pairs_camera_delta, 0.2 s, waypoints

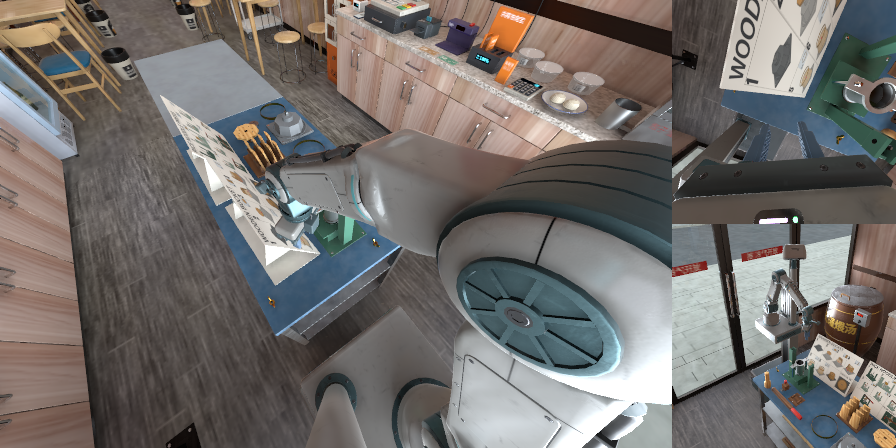R -89 33 585, -4 50 86, 44 -77 47, 39. Base. Head 56 59. Camera 1533, 0 -52 -85

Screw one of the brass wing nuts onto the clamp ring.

position x=-40 y=+34 z=-21 rotation rx=-0.7 ry=+5.3 rz=+6.7 | base forward=+1 left=+0 turn_left=+0.0 | head pan=-0.4 tilt=-0.1
